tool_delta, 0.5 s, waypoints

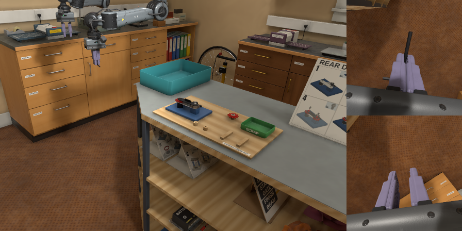R -600 335 1636, 0 100 0, -95 0 -30, 22. L -381 419 1390, 0 100 0, -84 0 -54, 5. Base. Camera 1409, 2 46 89, 100 -4 0

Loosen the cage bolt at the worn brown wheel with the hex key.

R500500500500500500500 L500500500500500500495 B500500565
